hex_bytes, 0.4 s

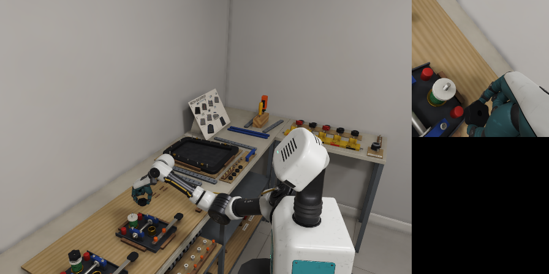R -268 862 1173, 0 100 0, -99 0 14, 19, tips 15 23 124, 15 70 125, 7 45 63, -10 41 57, -22 41 51. Base. Camera 1773, 1 42 91, 100 -2 0

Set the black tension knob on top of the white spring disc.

A8191E79D8027EE637F558008008008008008008008008008058167F4800800800800800800
